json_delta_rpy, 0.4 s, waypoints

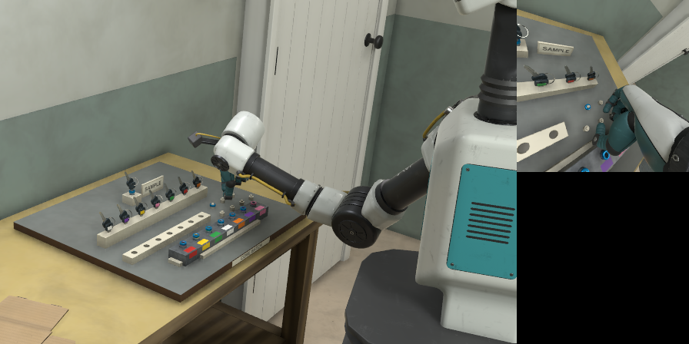R 532 -494 65, -1 1 -100, 41 -91 -1, 11, tips 17 28 106, 17 66 108, 6 43 74, -10 40 66, -21 39 59. Base. Camera 79 1024 773, 23 -90 -38, -96 -28 9

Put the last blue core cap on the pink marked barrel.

{"arm": {"position": {"x": 32.7, "y": -15.3, "z": -17.4}, "rotation": {"roll": -0.3, "pitch": -0.2, "yaw": 0.0}, "thumb": {"thumb_x": 0.0, "thumb_y": -0.6, "thumb_z": 0.7}, "index": {"index_x": -0.2, "index_y": -0.2, "index_z": -0.1}, "middle": {"middle_x": 0.0, "middle_y": 0.3, "middle_z": -0.2}, "ring": {"ring_x": -0.1, "ring_y": -0.1, "ring_z": -0.1}, "little": {"little_x": 0.4, "little_y": -0.1, "little_z": 0.1}}}
